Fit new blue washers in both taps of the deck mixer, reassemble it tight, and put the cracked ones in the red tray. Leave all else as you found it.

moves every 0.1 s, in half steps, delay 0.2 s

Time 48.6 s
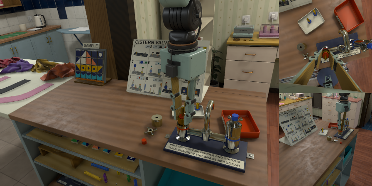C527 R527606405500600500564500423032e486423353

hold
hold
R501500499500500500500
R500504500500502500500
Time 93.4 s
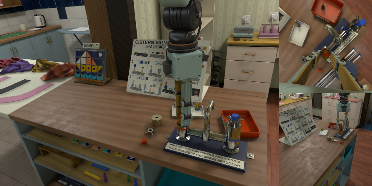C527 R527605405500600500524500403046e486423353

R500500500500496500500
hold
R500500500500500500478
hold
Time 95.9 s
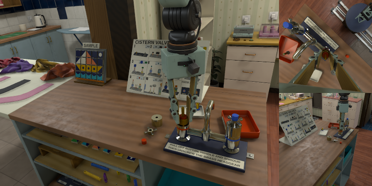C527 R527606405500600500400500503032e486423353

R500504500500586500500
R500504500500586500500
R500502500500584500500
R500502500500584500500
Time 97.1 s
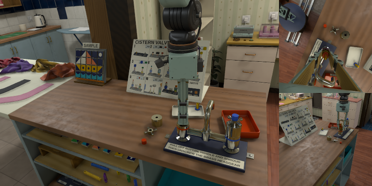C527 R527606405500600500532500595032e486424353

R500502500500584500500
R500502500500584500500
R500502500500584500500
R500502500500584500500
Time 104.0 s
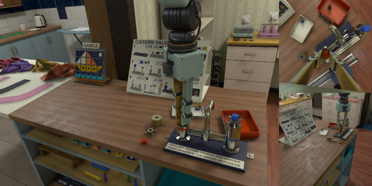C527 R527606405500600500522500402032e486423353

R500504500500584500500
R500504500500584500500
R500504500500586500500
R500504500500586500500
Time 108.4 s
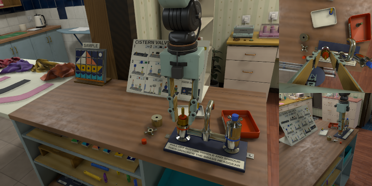C527 R527606405500600500590500456045e486424353

R500500500500440500500
R500500500500424500500
R500500500500418500500
R500500500500416500500
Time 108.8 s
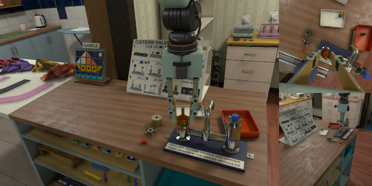C527 R527606405500600500600500494045e486423353

R500500500500416500500
R500500500500416500500
R500500500500414500500
R500500500500416500500
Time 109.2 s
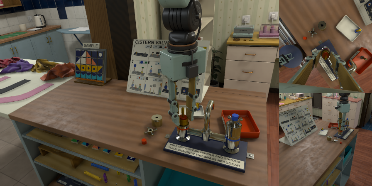C527 R527606405500600500585500553045e486423353

R500500500500416500500
R500500500500416500500
R500500500500416500500
R500500500500414500500
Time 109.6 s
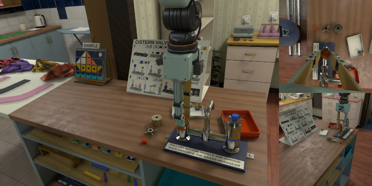C527 R527606405500600500539500592045e486423353

R500500500500416500500
R500500500499416499500
R500500500499416499500
R500500500500416500500
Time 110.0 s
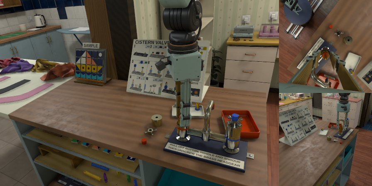C527 R527606405500600500478500597045e486424353

R500500500500416500500
R500500500500416500500
R500500500500416500500
R500500500500416500500
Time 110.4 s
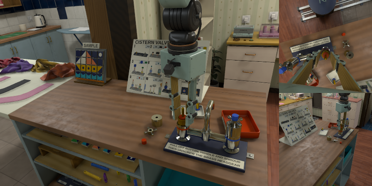C527 R527606405500600500425500567045e486424353

R500500500500416500500
R500500500500414500500
R500500500500416500500
R500500500500416500500
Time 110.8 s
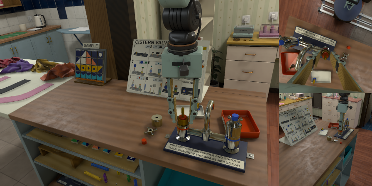C527 R527606405500600500401500511045e486424353

R500500500500416500500
R500500500500416500500
R500500500500416500500
R500500500500416500500
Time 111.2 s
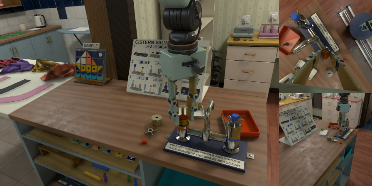C527 R527606405500600500413500451045e486424353

R500500500500416500500
R500500500500416500500
R500500500500416500500
R500500500500416500500
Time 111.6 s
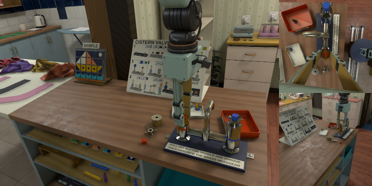C527 R527606405500600500457500410045e486424353

R500500500500414500500
R500500500500424500500
R500500500500442500500
R500500500500464500500
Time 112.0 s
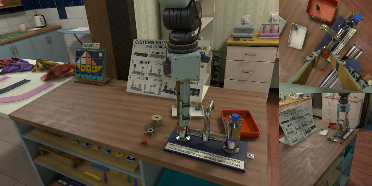C527 R527606405500600500516500401045e486424353

hold
hold
hold
R500500500500500500478
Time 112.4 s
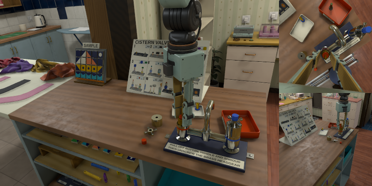C527 R527606405500600500532500405045e486424353

hold
hold
hold
hold
hold
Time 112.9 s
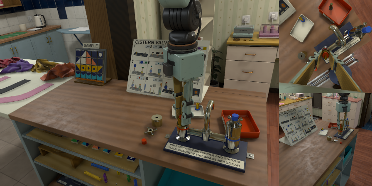C527 R527606405500600500532500405033e486424353

R500500500500510500500
R500502500500526500500
R500502500500546500500
R500502500500568500500
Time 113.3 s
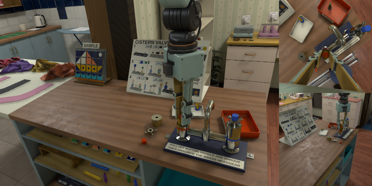C527 R527606405500600500524500403033e486424353

R500502500500580500500
R500502500500584500500
R500502500500586500500
R500502500500586500500
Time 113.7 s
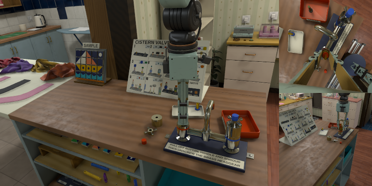C527 R527606405500600500470500405033e486424353

R500502500500586500500
R500502500500584500500
R500502500500586500500
R500502500500586500500
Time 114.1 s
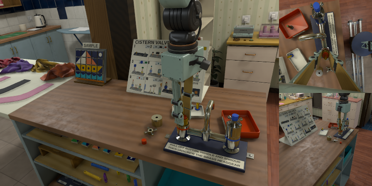C527 R527606405500600500420500440033e486424353

R500502500500586500500
R500502500500584500500
R500502500500586500500
R500502500500586500500
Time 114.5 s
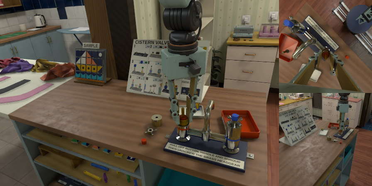C527 R527606405500600500400500499033e486424353

R500502500500584500500
R500502500500584500500
R500502500500584500500
R500502500500586500500
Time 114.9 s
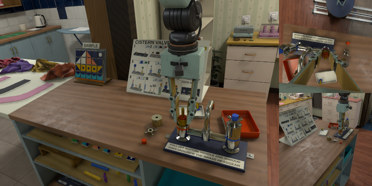C527 R527606405500600500418500557033e486424353

R500502500500586500500
R500502500500586500500
R500502500500586500500
R500500500500584500500
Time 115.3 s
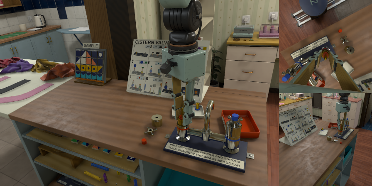C527 R527606405500600500467500594033e486424353

R500500500500586500500
R500500500500578500500
R500500500500560500500
R500502500500542500490
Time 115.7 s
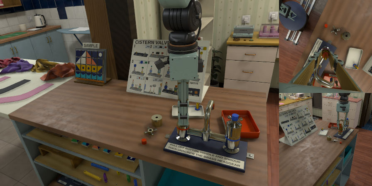C527 R527606405500600500523500597034e486424353

R500502500501524501490
R500502500501512501490
hold
hold
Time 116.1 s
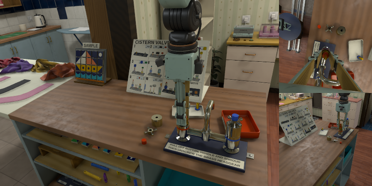C527 R527606405499600500540500592035e487424353

hold
hold
R500500500500504500512
hold
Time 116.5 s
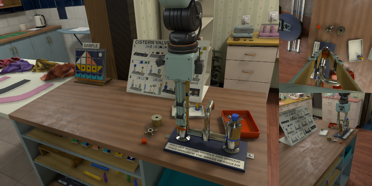C527 R527606405500600500540500592035e486424353

R500500500
hold
R500494500500496500500
R500480500500488500500
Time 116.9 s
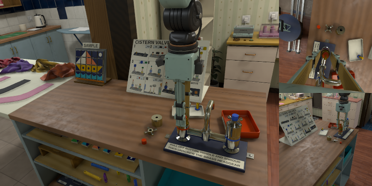C527 R527606405500600500542500591047e486424353

R500458500500474500500
R500434500500458500500
R500416500500444500516
R500412500500436500500
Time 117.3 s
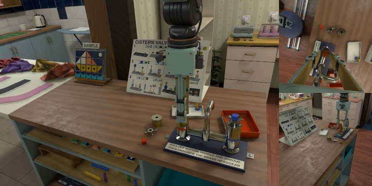C527 R527598405500600500524500597047e483419350

R495430506500434500500
R485458519497432500500
R473496538497432500500
R458534554499434501500
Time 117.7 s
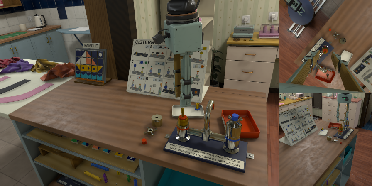C527 R526583406500600501477499597063e477411343

R451560564500440500500
R449570567500444500500
R447574566500448500500
R448576564501450501500
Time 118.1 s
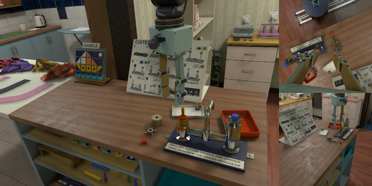C527 R517593419500600499437501577063e475419355

R453578562504454501500
R459582552504460501500
R470574538503472500500
R484552520503484500500
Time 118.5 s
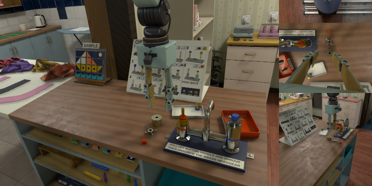C527 R507609431500600499415501552063e473431370

R493528507
R499512501
hold
hold
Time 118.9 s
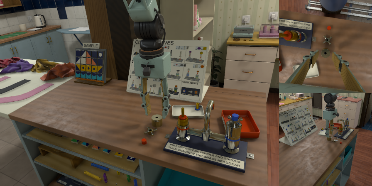C527 R505617434500600499411501545063e473436375

hold
R500508500
R500518500
R501532499
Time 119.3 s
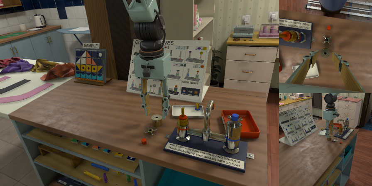C527 R505617434500600500411500546063e473436375

R501536499
R500530500
R500518503
R500508500
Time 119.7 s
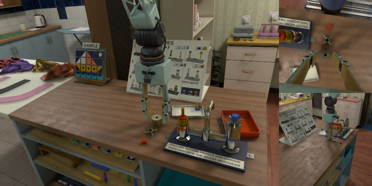C527 R505624434500600500411500546063e475440378

hold
hold
R500500500500500500472
hold
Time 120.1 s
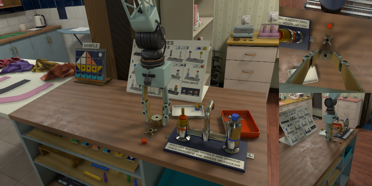C527 R505625434500600500411500546063e475441378

hold
hold
hold
hold
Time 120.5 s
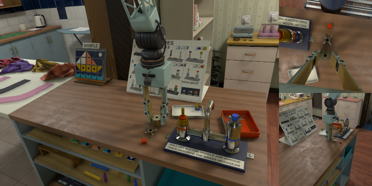C527 R505625434500600500411500546045e475441378

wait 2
R500488500
R500472500
R501446499
R504426496
R515410481
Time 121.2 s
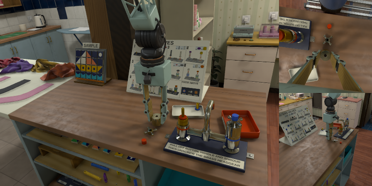C527 R505621434500600500411500546045e474437375

R527406465
R541412448
R547420440
R553428434
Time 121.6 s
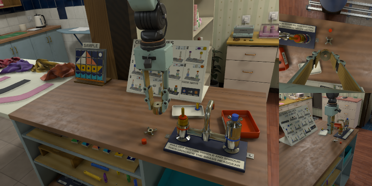C527 R509603429501600501411500546045e472424363

R553432432
R556446429
R554464430
R542490446
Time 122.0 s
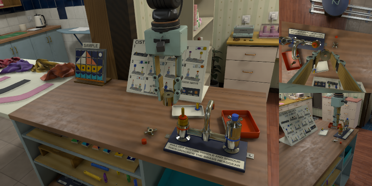C527 R519588415500600501411499546045e475414348

R527508465
R512512484
hold
R500500500
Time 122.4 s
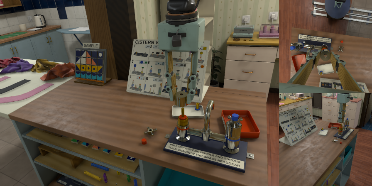C527 R527586405499600501411499546045e479413344

hold
hold
hold
R500514500
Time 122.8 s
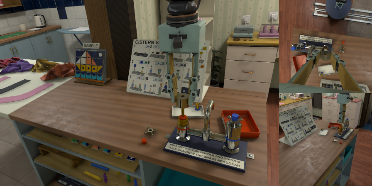C527 R527586405500600500411500546045e479413344

R500528500
R500538500
R500542500
R500544500
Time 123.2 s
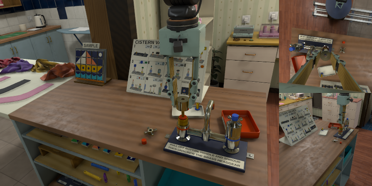C527 R527591405500600499411500546045e481415347

R500544500
R500542500
R500540500
R500532500
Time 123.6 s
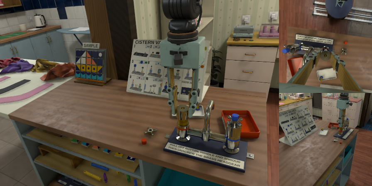C527 R527600405500600499411500546045e484420351

R500522500
R500510500
hold
hold
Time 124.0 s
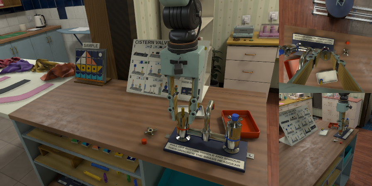C527 R527605405500600500411500546045e486423353

R500502500501500499519
hold
hold
hold
hold
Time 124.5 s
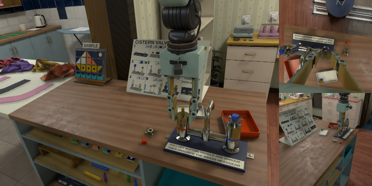C527 R527605405500600500411500546061e486423353

R500500500
R500494500
R500480500
R500454500
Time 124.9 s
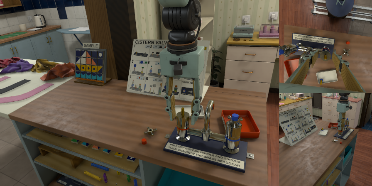C527 R527605405501600500411500546064e486423353

R500428500
R500418500
R497420500
R489444506
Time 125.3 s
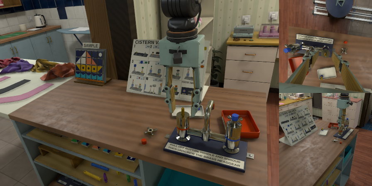C527 R527592405501600501411501546064e481415347

R469474515
R449508526
R429538535
R421560538
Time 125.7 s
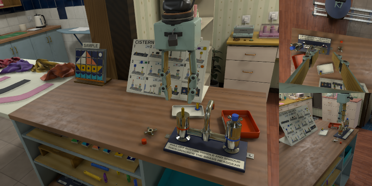C527 R521585407501600500411500546064e475411345

R418572538
R425578534
R433584531
R447590524
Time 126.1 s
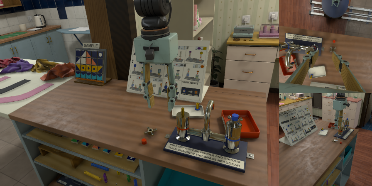C527 R505599415501600499411502546064e470418358

R467592515
R485578508
R496558502503500503500
R500532500
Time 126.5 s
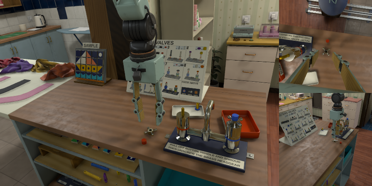C527 R497618419501600499411501546064e470429370

hold
hold
hold
hold
